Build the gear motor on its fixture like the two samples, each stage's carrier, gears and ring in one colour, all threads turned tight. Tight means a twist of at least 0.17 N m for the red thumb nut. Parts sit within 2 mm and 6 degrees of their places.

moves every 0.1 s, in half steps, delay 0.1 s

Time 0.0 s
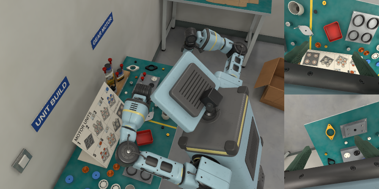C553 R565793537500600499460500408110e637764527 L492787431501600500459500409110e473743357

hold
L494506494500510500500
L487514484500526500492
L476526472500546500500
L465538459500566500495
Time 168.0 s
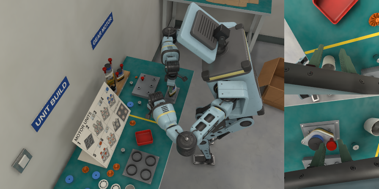C553 R537823505501600500497500400032e539773581 L510828450501600500436501577040e541771380

R500500500500388500500
R500500500500388500500e500490500
R500500500500388500500
R500500500500388500500
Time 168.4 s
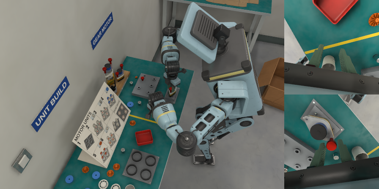C553 R537823505501600500574499432032e539771581 L510828450501600500436500577040e541771380

R500500500501390498500
R500500500500388500500
R500500500498388499500e499492504
R500500500500388500500
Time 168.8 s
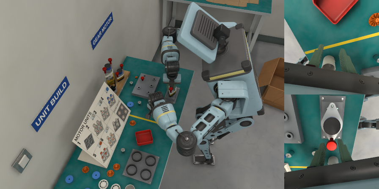C553 R538823505502600500599498510032e539770581 L510828450501600500436501577040e541771380

R499500502500388500500
R500500500500388500500
R500500500500388500500e500494500
R500500500500388500500
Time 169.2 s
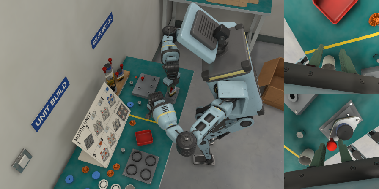C553 R537823505501600500558499582032e539770581 L510828450501600500436501577040e541771380

R500500500498388499500
R500500500498388499500
R500500500500388500500e499492497
R500500500500388500500
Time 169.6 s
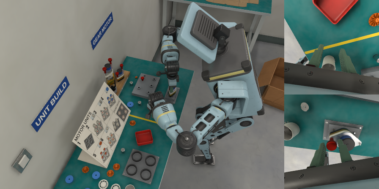C553 R537823505501600500477500597032e539769581 L510828450501600500436501577040e541771380

R500500500498388499500
R500500500498390499500
R500500500500390500487e499494502
R500500500500420500500
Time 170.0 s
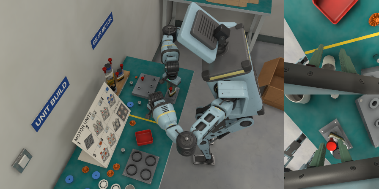C553 R537823505502600500412501548025e539768581 L510828450501600500436501577040e541771380

R500500500500466500500
hold
hold
R500500500500534500500
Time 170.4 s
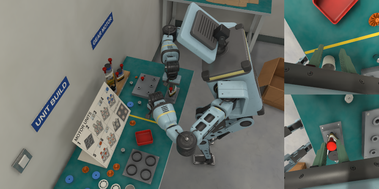C553 R537823505501600500406501534024e539768581 L510828450501600500436501577040e541771380

R500500500500580500500
R500500500500606500500
R500500500500612500500e501498503
R500500500502614501500
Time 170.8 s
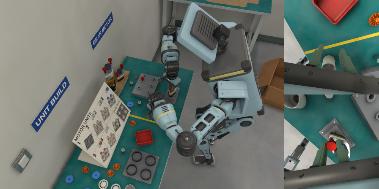C553 R537823505502600500451501587024e539769582 L510828450501600500436501577040e541771380

R500500500502614501500
R500500500502612501500
R500500500500612500500e500498500
R500500500500612500500
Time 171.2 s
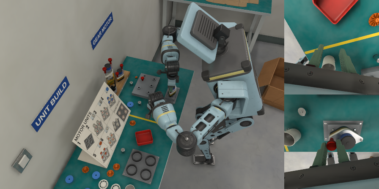C553 R537823505501600500534500594024e539769582 L510828450501600500436501577040e541771380

R500500500501612498500
R500498500501612498500
R500498500502612501500
R500498500502614501500e499498497
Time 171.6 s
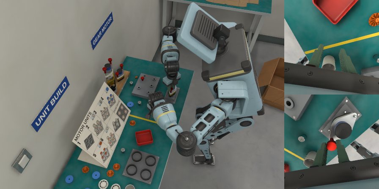C553 R537823505501600500593499536024e539771581 L510828450501600500436501577040e541771380

R500498500500612500500
R500498500500612500500
R500498500500614500500e500502500
R500498500500612500500
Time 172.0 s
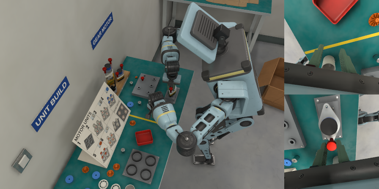C553 R537823505501600500588499453024e539771581 L510828450501600500436501577040e541771380

R500498500500612500500
R500498500500614500500e501502498
R500498500500612500500
R500498500500612500500
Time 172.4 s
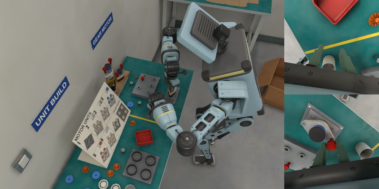C553 R537823505501600500523500403024e539772582 L510828450501600500436500577040e541771380

R500498500500614500500e499502497
R500498500500614500500
R500498500501612498500
R500498500501580498500
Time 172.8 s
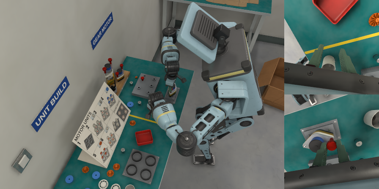C553 R537823505502600500443501418024e539773581 L510828450501600500436501577040e541771380

R500500500500536500500
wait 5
R501502498
hold
hold
R501502498500528500500
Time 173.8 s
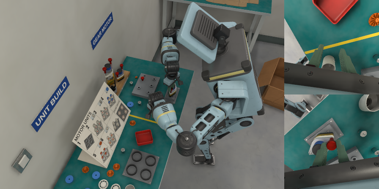C553 R537823505501600500431501428024e539774581 L510828450501600500436501577040e541771380

R501502498500552500500e499498497
R501502498500554500500
R500502500500542500500
R500502500500524500500
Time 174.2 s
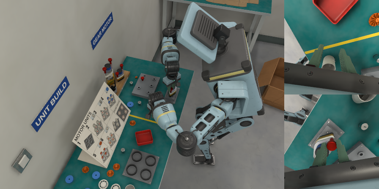C553 R538823504501600500412501453024e539774581 L510828450501600500436501577040e541771380

hold
hold
R499502502500502500510
R499502502500502500508
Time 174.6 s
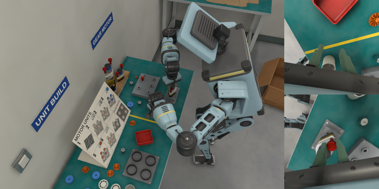C553 R538823504501600500409501459024e539774581 L510828450501600500436501577040e541771380

hold
hold
R500496500
R500476500
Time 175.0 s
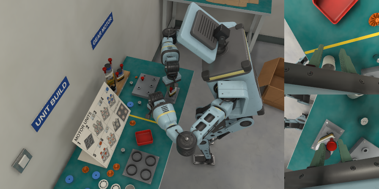C553 R537823505501600500409501460032e539774581 L510828450501600500436501577040e541771380

R499456502500494500500
R487456513500464500500
R472466524500432500500
R464482531500416500500
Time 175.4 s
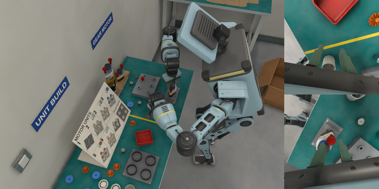C553 R535815506501600500418501443032e540770583 L510828450501600500436500577040e541771380

R462494535500410500503
R462504535500408500500e508496527
R463508533500406500500e508496524
R463508533500406500500e507500522
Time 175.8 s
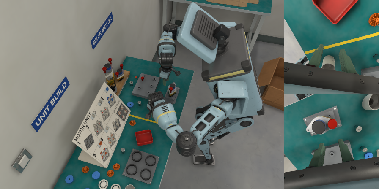C553 R527814514501600500472500404035e541769589 L510828450501600500436500577040e541771380

R460510534500406500500e509504523
R460512534500408500500e508504520
R462512535500406500500e508502520
R463514533500406500500e506502516
